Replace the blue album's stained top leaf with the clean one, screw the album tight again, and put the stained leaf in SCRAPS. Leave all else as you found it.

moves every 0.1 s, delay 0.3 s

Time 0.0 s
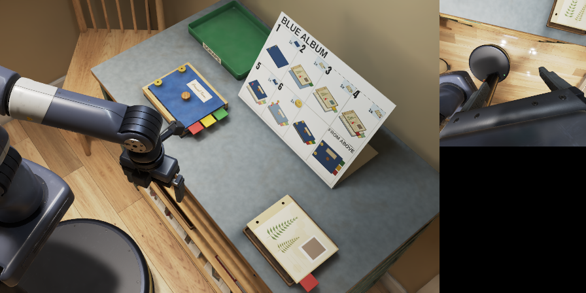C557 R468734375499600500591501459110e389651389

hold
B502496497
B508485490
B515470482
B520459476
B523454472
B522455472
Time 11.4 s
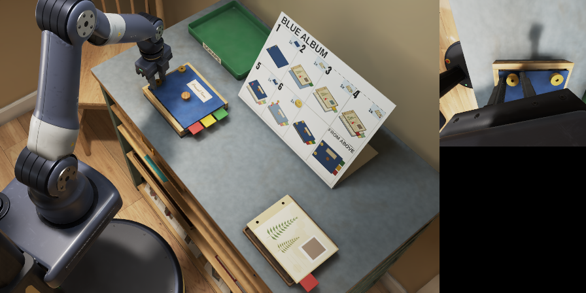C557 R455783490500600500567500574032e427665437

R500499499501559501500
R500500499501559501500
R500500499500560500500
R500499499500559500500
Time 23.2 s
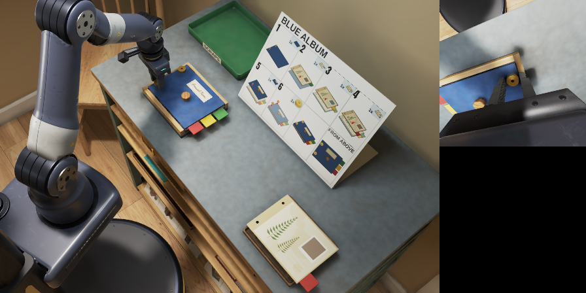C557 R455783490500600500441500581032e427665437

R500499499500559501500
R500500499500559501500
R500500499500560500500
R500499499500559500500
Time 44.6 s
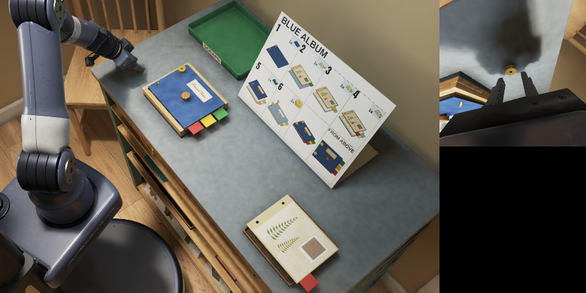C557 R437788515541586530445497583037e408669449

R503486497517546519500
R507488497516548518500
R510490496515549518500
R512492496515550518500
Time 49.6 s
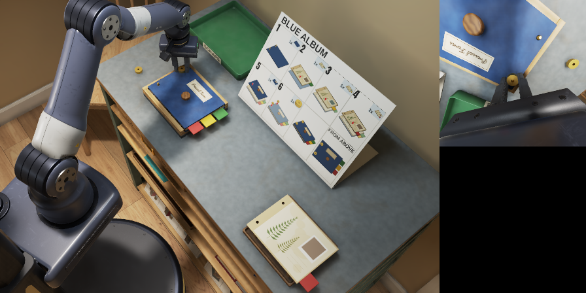C557 R472783505500600500400500509023e436675446

R500500499500440500500
R500500499500441499500
R501499499500441499500
R501499499500440499500
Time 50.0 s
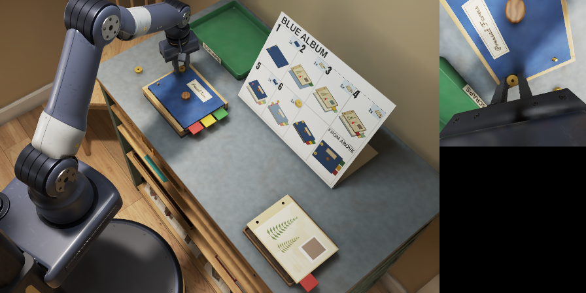C557 R472783505500600500418500443023e437675446

R501499499500440499500
R500499499500441499500
R500500499500441499500
R500500499500441499500
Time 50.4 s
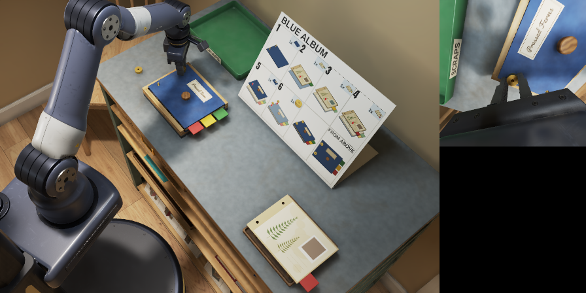C557 R473783504500600500493500400023e437675446

R500499499500441499500
R500499500499441499500
R500499500499440499500
R500500499500440499500
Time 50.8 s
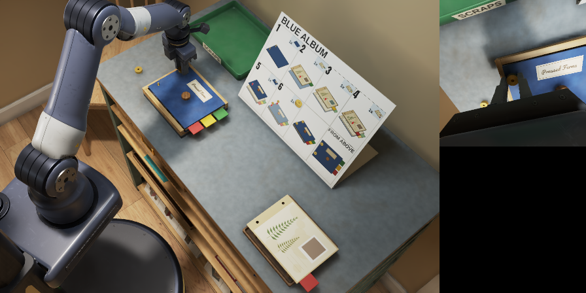C557 R473783504500600500573500431023e436675446

R500500499500441499500
R500500499500441499500
R500499499500440499500
R500499499500440499500
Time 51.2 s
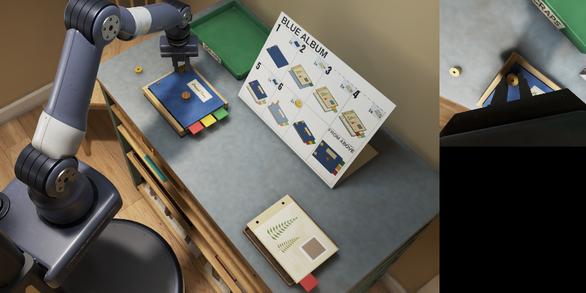C557 R473783504500600500599500514023e437675446

R499499499500441499500
R499499499500440499500
R500499499500440499500
R500499499500441499500
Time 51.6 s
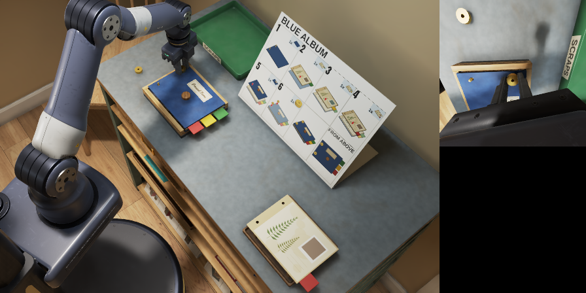C557 R473783504499600500552500586023e437675446

R500500499500445499510
R499500499500465499509
R499500499500487500500
hold
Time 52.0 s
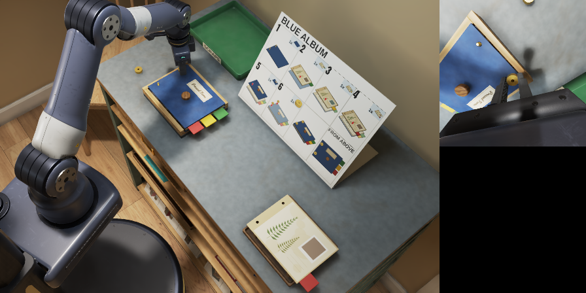C557 R473783505500600500467500594023e437675446

hold
hold
R500499499
hold
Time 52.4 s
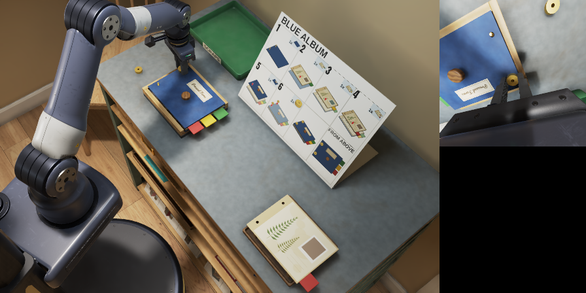C557 R473783505500600500447500585026e437675446

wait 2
R500499499500525500500
R500499499500550500500
R500499499501558500500
R500499499501559500500
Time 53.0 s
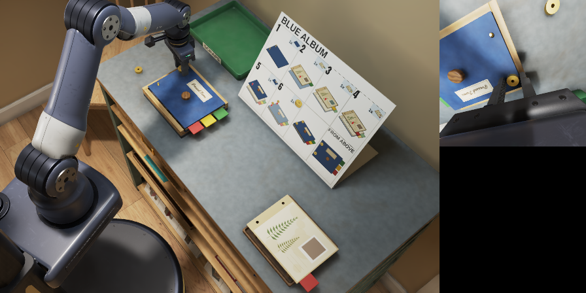C557 R472783505500600500448500585032e437675446

R500499499500559501500
R500500499500560501500
R500500499500560500500
R500499499500559500500
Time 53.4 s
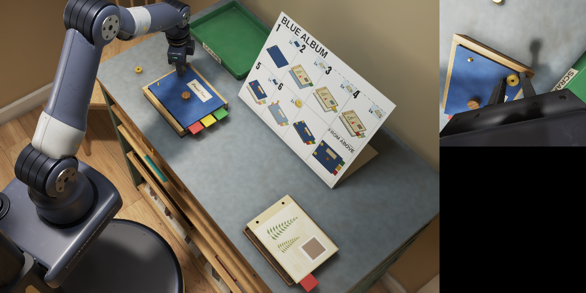C557 R473783505500600500525500597032e436675446

R499499499501559501500
R500499499501559501500
R500499499500559500500
R500499499500559500500
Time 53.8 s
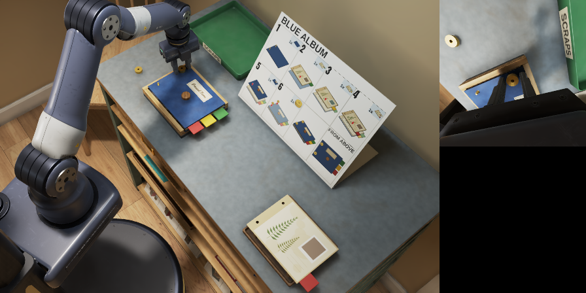C557 R473783505500600500591500541032e436675446

R499500499500560501500
R500499498501560501500
R500499499501559500500
R500499499500559500500
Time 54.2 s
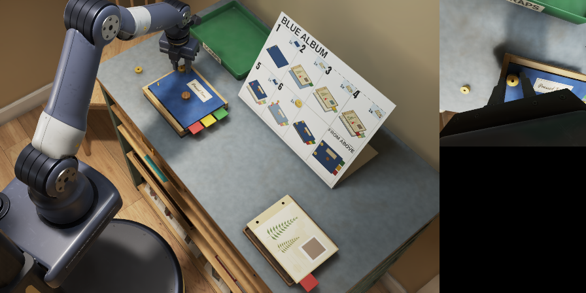C557 R473783505500600500589500455032e436675446

R499500499500559501500
R500500499501559501500
R500499499501559500500
R500499499500560500500
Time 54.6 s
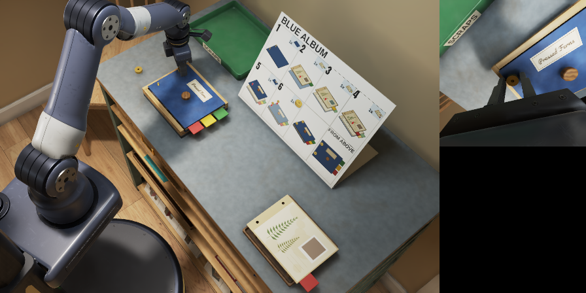C557 R473783504500600500521500402032e436675446

R499499499500560501500
R500499499500560501500
R500499499500559500500
R500499499500555500480
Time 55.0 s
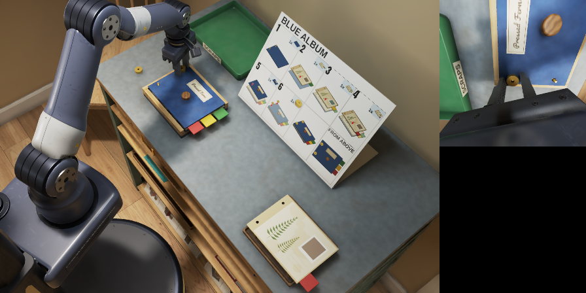C557 R473783504500600500437500422032e436675446

R500499499501535500500
hold
hold
R500500499500496500500
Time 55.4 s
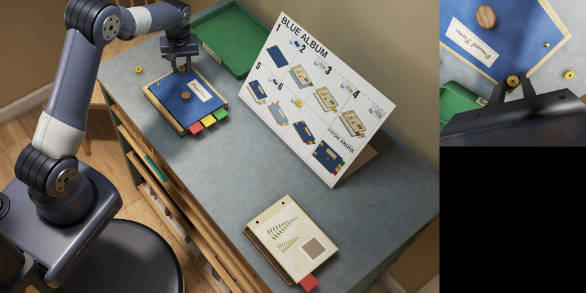C557 R473783504500600499400500498031e437675446

R500499499500475499500
R500499499500453499500
R500499499499443499500
R500500499499441499500
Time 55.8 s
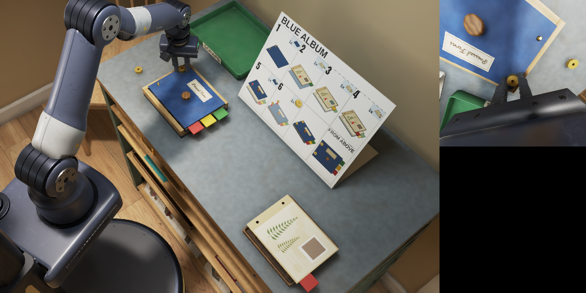C557 R473783504500600500400500507023e437675446

R500500499500440499500
R499499499500440500500
R499499499500441500500
R500499499500440500500
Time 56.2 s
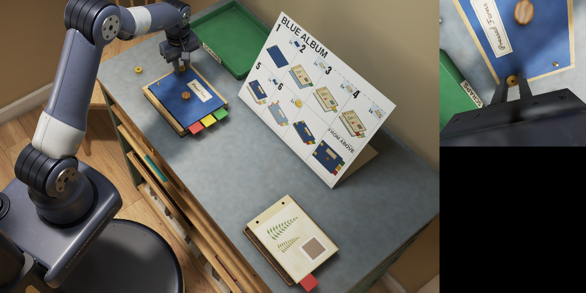C557 R473783504500600500424500435023e437675446

R500499499500440499500
R500499499500440499500
R500499499500441499500
R500499499500441500500
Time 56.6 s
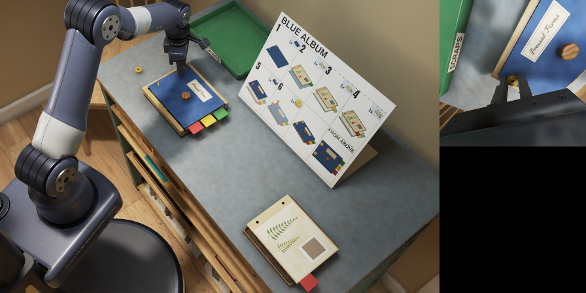C557 R473783505500600500503500400023e437675446

R500499499499441499500
R500499498499440499500
R500500498500441499500
R500500498500440499500
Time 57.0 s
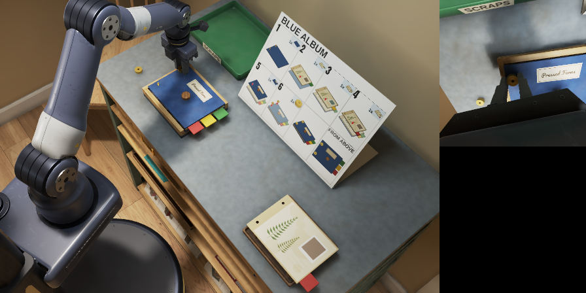C557 R473783505500600500580500440023e437675446

R500500499499440499500
R500500499499440499500
R500499499500441499500
R500499499500441499500
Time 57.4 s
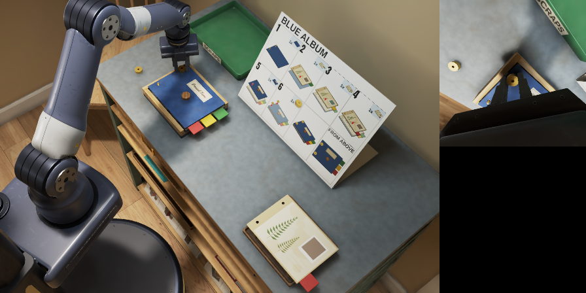C557 R472783505500600501597500524023e436675446

R500499499500441499500
R500499499500441499500
R500499499500440499500
R500500499500444499510
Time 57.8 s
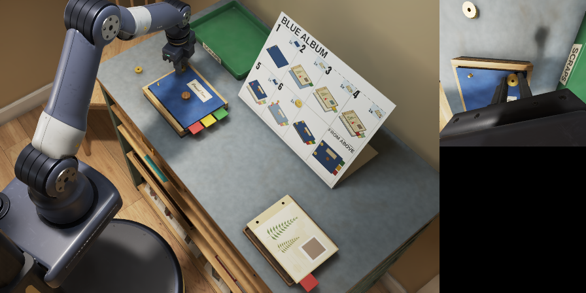C557 R472783505500600500541500591023e436675446

R500500499500465500509
R500499499500487500500
hold
R500499499
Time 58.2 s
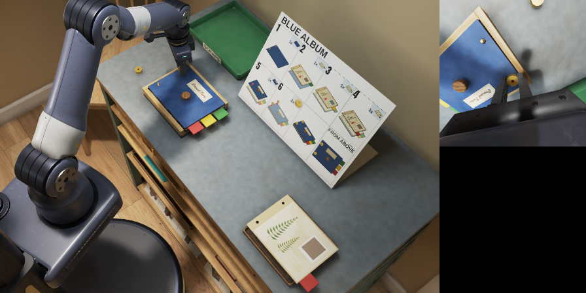C557 R472783504500600500457500590027e436675446

hold
hold
R500499499501525500500
R500499499501550501500
R500499499500559501500
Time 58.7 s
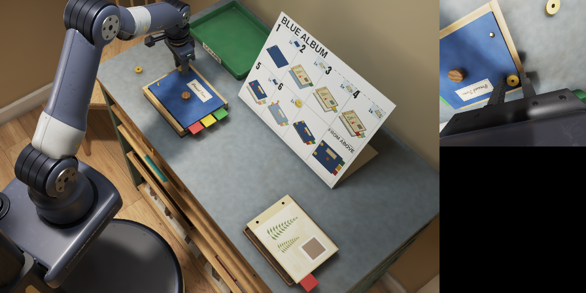C557 R473783504500600500447500585032e436675446

R500500499500560500500
R499500499500559500500
R499499499500559501500
R500499499500560501500
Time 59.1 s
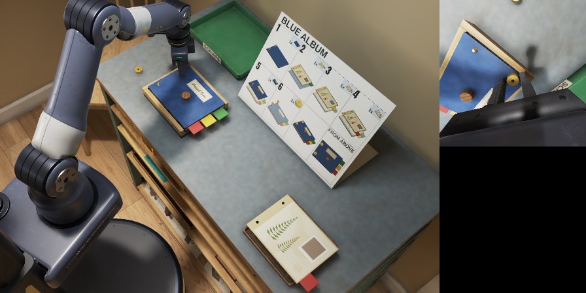C557 R473783504500600500503500600032e437675446

R500499499501560500500
R500499499501559500500
R500499499500559501500
R500499499500560501500
